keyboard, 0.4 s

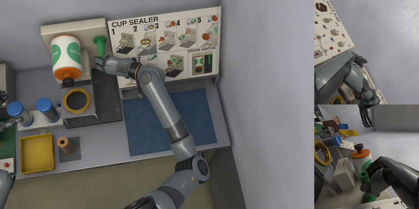R -196 1189 632, -54 58 61, -80 -58 -15, 21, tips 17 27 124, 25 65 124, 6 64 125, -14 43 56. L -450 1024 390, 73 -16 66, 66 -9 -75, 96, tips 17 13 122, 29 -106 123, 6 -107 125, -18 -107 121. Base. Camera 2228, 1 93 36, 100 -1 0

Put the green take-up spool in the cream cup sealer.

R> z6 thumb 0 -6 0 index 0 5 0 middle 0 5 0
